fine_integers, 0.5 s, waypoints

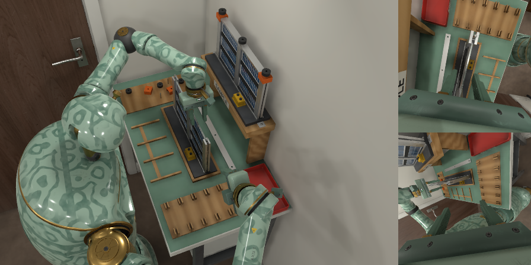R 433 -140 326, -3 70 -71, 4 -71 -70, 69. L 460 203 212, 1 -18 -98, -100 -4 -1, 35. Base. Camera 176 -625 1259, 20 58 -79, 95 -32 1
43342,-14040,32568,-23594,-567,129,6911,45980,20329,21168,21733,-20840,2086,3545,0,0,0

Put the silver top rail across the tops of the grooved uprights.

43339,-14054,32562,-23594,-566,128,6912,51220,23483,18579,23058,-22129,1687,3545,-10,-2,0
